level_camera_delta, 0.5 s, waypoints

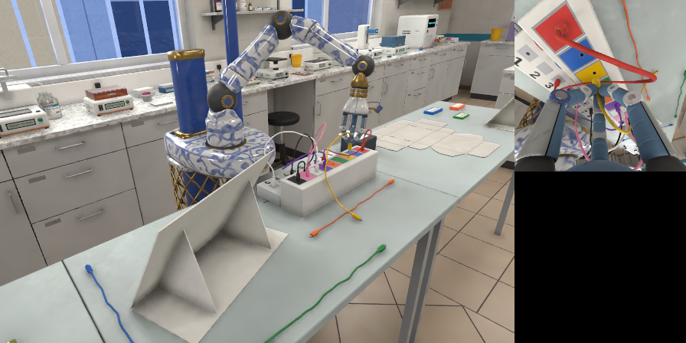R 319 418 1133, -14 97 -18, -28 -21 -94, 3, tips 0 -14 147, 7 2 146, -8 2 147. Base. Camera 593, -2 42 91, 100 4 0

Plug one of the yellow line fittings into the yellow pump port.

R498504500500500500497t500505498i498499499m503497498 B500500500
